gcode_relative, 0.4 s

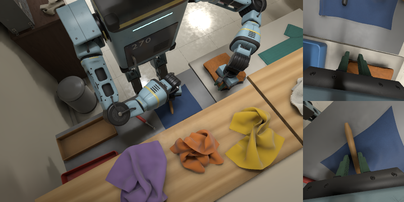R 265 7 34, 0 0 -100, 35 94 0, 26. L 354 262 100, 0 -20 -98, -100 1 0, 25. Base. Camera 610 -234 1045, -35 13 -93, 47 88 -6

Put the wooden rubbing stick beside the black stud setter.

T1 G91 G1 X0.1 Y0.0 Z-14.5 A0.0 B0.0 C0.0 S33.1
